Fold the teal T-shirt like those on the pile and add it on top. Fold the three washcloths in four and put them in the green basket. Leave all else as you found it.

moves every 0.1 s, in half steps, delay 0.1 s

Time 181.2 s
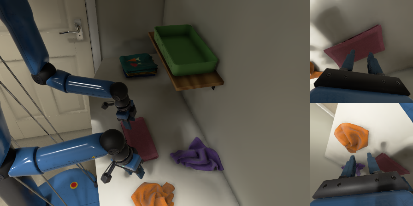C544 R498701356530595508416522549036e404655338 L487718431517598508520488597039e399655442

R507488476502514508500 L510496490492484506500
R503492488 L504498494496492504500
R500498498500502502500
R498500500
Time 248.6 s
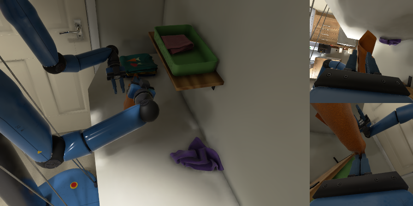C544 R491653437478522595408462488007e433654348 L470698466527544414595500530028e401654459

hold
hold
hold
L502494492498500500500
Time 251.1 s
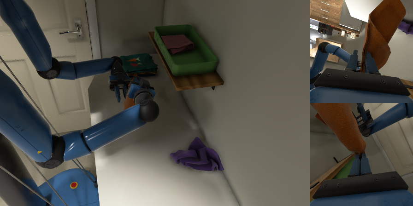C544 R491653437478522595408462488007e433654348 L477686438527517405595512529025e398655451

L507502482
L505502484
L505502484
L505500484
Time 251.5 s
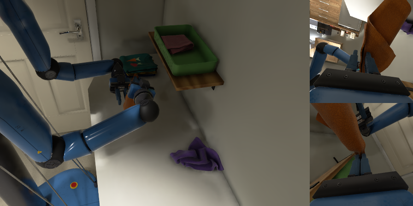C544 R491653437478522595408462488007e433654348 L479686435527518405595512529025e397655450

L505500486
L502500490
hold
hold
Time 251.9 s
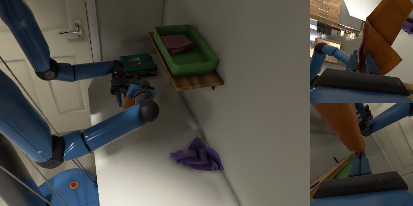C544 R491653436478522595408462488007e433654348 L479687432527517405595512529025e397655449

hold
L500500500
hold
hold
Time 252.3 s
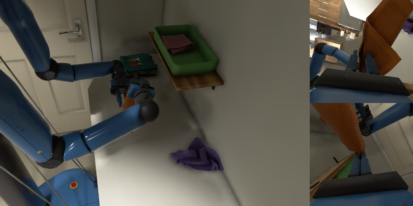C544 R491653437478522595408462488007e433654348 L479687432527517405595512529025e397655449

hold
hold
hold
hold
hold
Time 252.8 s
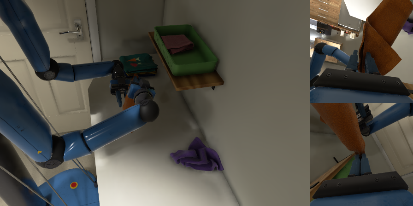C544 R491653437478522595408462488007e433654348 L479687432527517405595512529025e397655449

hold
L500498506
L497498512
L495496518
L493494522
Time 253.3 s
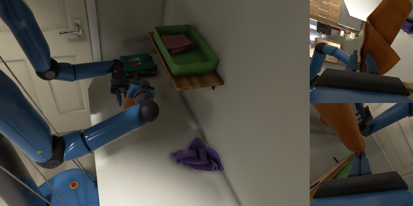C544 R491653436478522595408462488007e433654348 L479686435527517405595512529025e397655450

L493490524
L495488522
L497482516498500502500
L502476510496500502500
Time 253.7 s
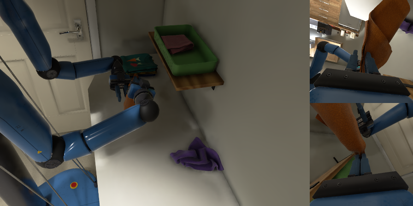C544 R491653437478522595408462488007e433654348 L478683440527517405595513529025e398655451

L504474506494500502500
L504474504
L504474502496500502500
L506472500494500504500
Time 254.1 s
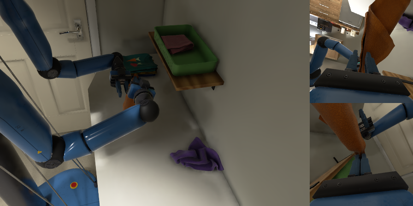C544 R491653437478522595408462488007e433654348 L479678441527514405595515529025e398655451

L506472498494500504500
L506474496496500502500
L506480496496500502500
L504486498
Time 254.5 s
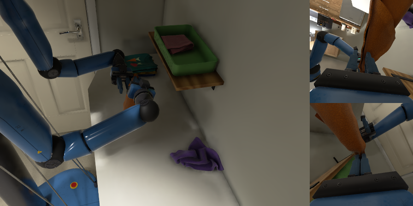C544 R491653437478522595408462488007e433654348 L480672440527511404594519528025e399655452

L502492498
hold
hold
hold
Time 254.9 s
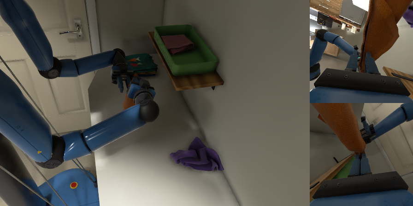C544 R491653437478522595408462488007e433654348 L480671440527511404594519528025e399655452

hold
hold
hold
hold
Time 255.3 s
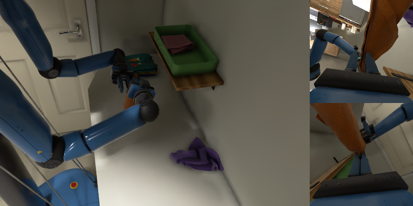C544 R491653437478522595408462488007e433654348 L480671440527511404594519528025e399655452

hold
hold
hold
hold
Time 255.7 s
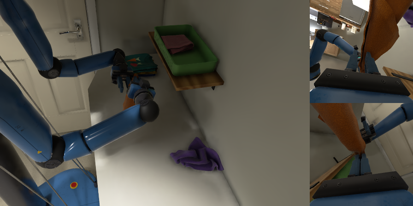C544 R491653437478522595408462488007e433654348 L480671440527511404594519528025e399655452

hold
hold
hold
hold
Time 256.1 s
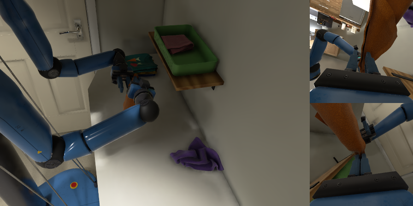C544 R491653437478522595408462488007e433654348 L480671440527511404594519528025e399655452

hold
hold
hold
hold
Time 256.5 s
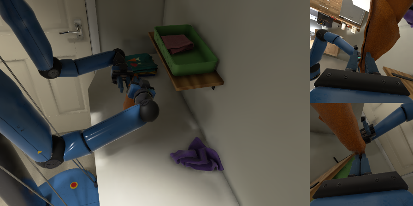C544 R491653437478522595408462488007e433654348 L480671440527511404594519528025e399655452

hold
hold
hold
hold
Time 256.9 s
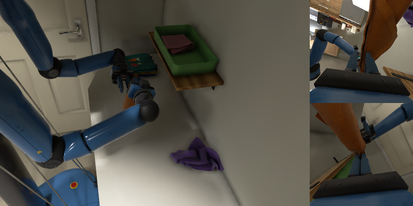C544 R491653437478522595408462488007e433654348 L480671440527511404594519528025e399655452

hold
hold
hold
hold
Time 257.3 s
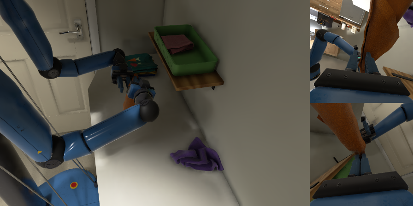C544 R491653437478522595408462488007e433654348 L480671440527511404594519528025e399655452

hold
hold
hold
hold
hold
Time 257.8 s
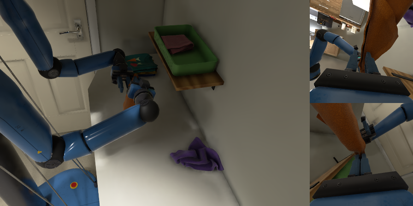C544 R491653437478522595408462488007e433654348 L480671440527511404594519528025e399655452

hold
hold
hold
hold
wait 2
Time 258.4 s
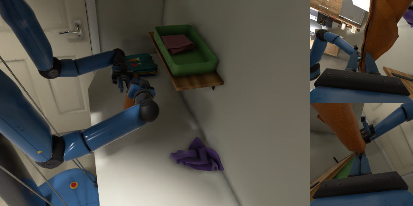C544 R491653437478522595408462488007e433654348 L480671440527511404594519528025e399655452

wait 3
L498498498
L498498494498498500500
L496500490
L497500488
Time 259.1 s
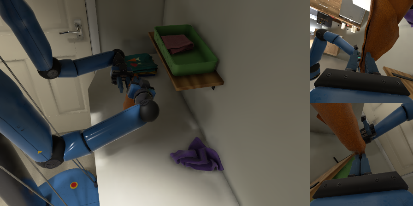C544 R491653437478522595408462488007e433654348 L480671439528510404594519529025e398655451

L499500486
L501500486500500502500
L501500486
L501500486
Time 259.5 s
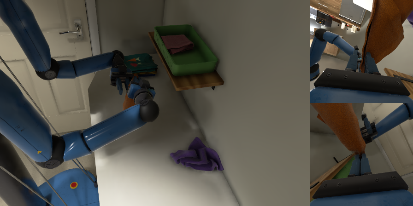C544 R491653437478522595408462488007e433654348 L480671436527510404594520529025e397655450

L499500486
L497500486
L495502486
L493502488
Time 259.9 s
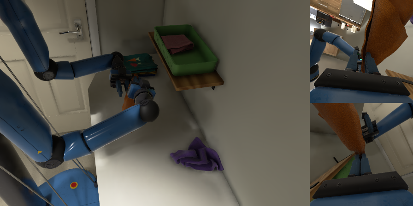C544 R491653437478522595408462488007e433654348 L480672433527510404594519529025e395656448

L493502488
L493502488
L494500492
L496500494
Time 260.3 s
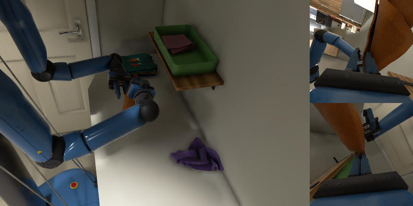C544 R491653437478522595408462488007e433654348 L478672430528510404594519529025e393656447

hold
hold
hold
hold
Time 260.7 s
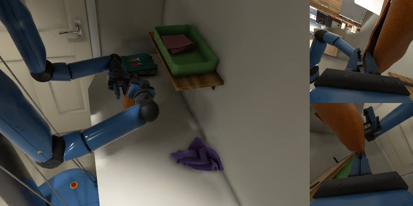C544 R491653437478522595408462488007e433654348 L478672430527510404594519529025e393656447

hold
hold
hold
hold
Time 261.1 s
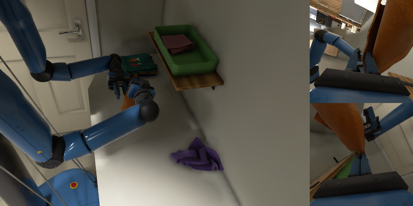C544 R491653437478522595408462488007e433654348 L478672430527510404594519529025e393656447

hold
hold
hold
hold
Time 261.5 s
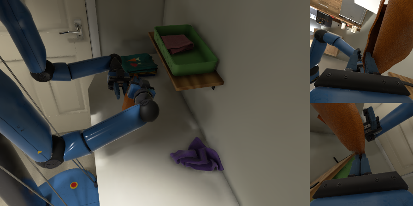C544 R491653437478522595408462488007e433654348 L478672430527510404594519529025e393656447

hold
hold
hold
hold
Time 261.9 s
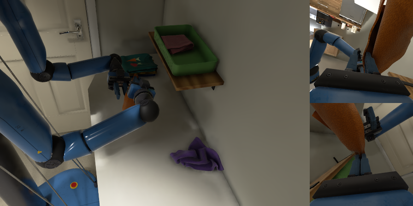C544 R491653437478522595408462488007e433654348 L478672430527510404594519529025e393656447

hold
hold
hold
hold
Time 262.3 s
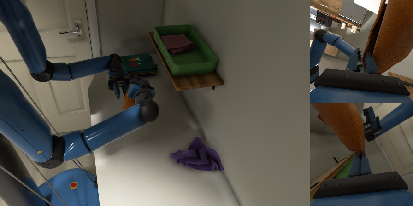C544 R491653437478522595408462488007e433654348 L478672430527510404594519529025e393656447

hold
hold
hold
hold
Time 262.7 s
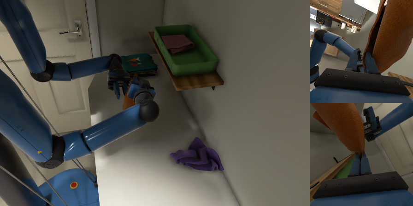C544 R491653437478522595408462488007e433654348 L478672430527510404594519529025e393656447

hold
hold
hold
hold
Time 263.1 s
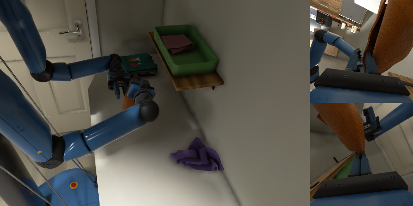C544 R491653437478522595408462488007e433654348 L478672430527510404594519529025e393656447

hold
hold
hold
hold
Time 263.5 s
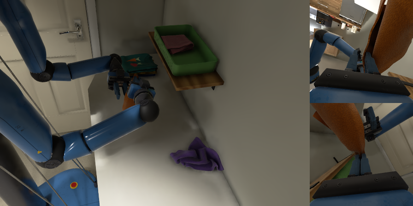C544 R491653437478522595408462488007e433654348 L478672430527510404594519529025e393656447

hold
hold
hold
hold
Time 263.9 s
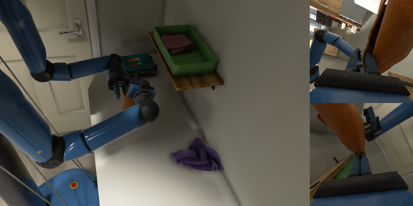C544 R491653437478522595408462488007e433654348 L478672430527510404594519529025e393656447

hold
hold
hold
hold
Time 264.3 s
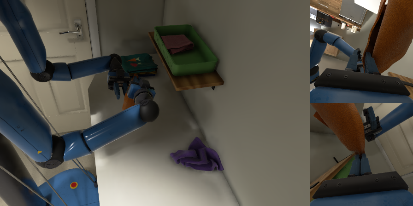C544 R491653437478522595408462488007e433654348 L478672430527510404594519529025e393656447

hold
hold
hold
hold
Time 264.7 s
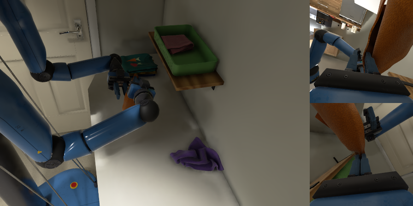C544 R491653437478522595408462488007e433654348 L478672430527510404594519529025e393656447

hold
hold
hold
hold
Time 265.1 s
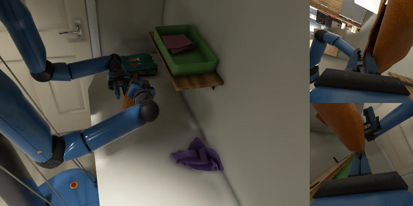C544 R491653437478522595408462488007e433654348 L478672430527510404594519529025e393656447

hold
hold
hold
hold
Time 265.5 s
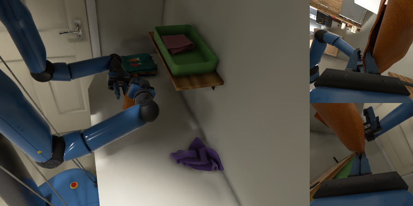C544 R491653437478522595408462488007e433654348 L478672430527510404594519529025e393656447

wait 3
L498504498
L498510498502500498500
L496518496502502498500
L496522494502502498500
